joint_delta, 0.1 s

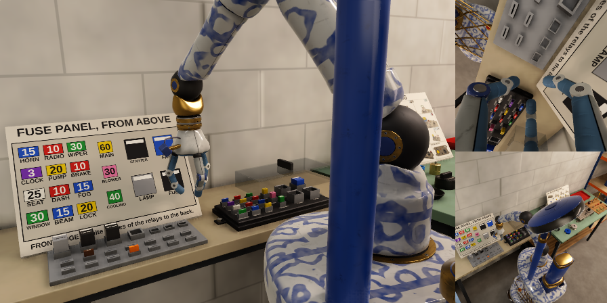R joints -44 28 -12 107 7 47 17, 427 247 98, 0 -1 -100, 98 19 0, 43, tips 0 -29 146, 26 15 147, -26 15 147. Torso joints 524. Base. Camera -384 394 376, 94 -27 -22, -29 -96 -3

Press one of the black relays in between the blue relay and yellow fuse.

R448529513446500522567499t500500500i500500500m500500499 B500500500
